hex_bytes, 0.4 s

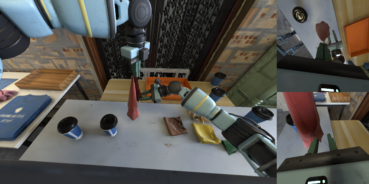R 21 440 397, -88 46 11, 1 -22 98, 30. L -9 232 349, -1 100 0, 62 0 78, 2. Base. Head 3 45. Camera 629, 0 71 71, 100 0 0

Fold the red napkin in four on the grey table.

7C580781D800800800BA4800800800800800800F50800800800800800
